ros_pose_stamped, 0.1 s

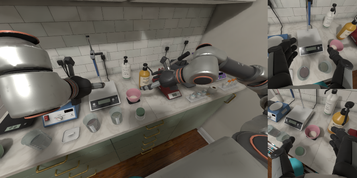R 461 -239 214, 70 40 -59, 50 -87 0, 104, tips 0 -62 145, 23 60 147, 0 60 147, -23 60 147. L 488 51 252, 79 -22 -57, -26 -97 0, 89, tips 0 54 145, 23 -53 147, 0 -53 147, -23 -53 147. Camera 129 -29 504, 71 -25 -66, -34 -94 0
right_pose: {position: {x: 0.4609, y: -0.2391, z: 0.2138}, orientation: {x: -0.861, y: -0.230, z: -0.438, w: 0.116}}
right_gripper: {position: 0.1044}
right_thumb: {thumb_x: 0.0000, thumb_y: -0.0618, thumb_z: 0.1449}
right_index: {index_x: 0.0230, index_y: 0.0601, index_z: 0.1468}
right_middle: {middle_x: 0.0000, middle_y: 0.0604, middle_z: 0.1467}
right_ring: {ring_x: -0.0230, ring_y: 0.0602, ring_z: 0.1469}
left_pose: {position: {x: 0.4876, y: 0.0509, z: 0.2516}, orientation: {x: 0.879, y: -0.115, z: 0.458, w: 0.063}}
left_gripper: {position: 0.0895}
left_thumb: {thumb_x: 0.0000, thumb_y: 0.0542, thumb_z: 0.1453}
left_index: {index_x: 0.0230, index_y: -0.0529, index_z: 0.1469}
left_middle: {middle_x: 0.0000, middle_y: -0.0530, middle_z: 0.1468}
left_ring: {ring_x: -0.0230, ring_y: -0.0530, ring_z: 0.1470}

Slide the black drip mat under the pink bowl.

right_pose: {position: {x: 0.4517, y: -0.2447, z: 0.2381}, orientation: {x: -0.857, y: -0.229, z: -0.446, w: 0.117}}
right_gripper: {position: 0.1045}
right_thumb: {thumb_x: 0.0000, thumb_y: -0.0614, thumb_z: 0.1450}
right_index: {index_x: 0.0230, index_y: 0.0607, index_z: 0.1471}
right_middle: {middle_x: 0.0000, middle_y: 0.0607, middle_z: 0.1466}
right_ring: {ring_x: -0.0230, ring_y: 0.0600, ring_z: 0.1468}
left_pose: {position: {x: 0.4879, y: 0.0510, z: 0.2514}, orientation: {x: 0.879, y: -0.115, z: 0.458, w: 0.062}}
left_gripper: {position: 0.0902}
left_thumb: {thumb_x: 0.0000, thumb_y: 0.0545, thumb_z: 0.1452}
left_index: {index_x: 0.0230, index_y: -0.0533, index_z: 0.1468}
left_middle: {middle_x: 0.0000, middle_y: -0.0534, middle_z: 0.1468}
left_ring: {ring_x: -0.0230, ring_y: -0.0533, ring_z: 0.1470}
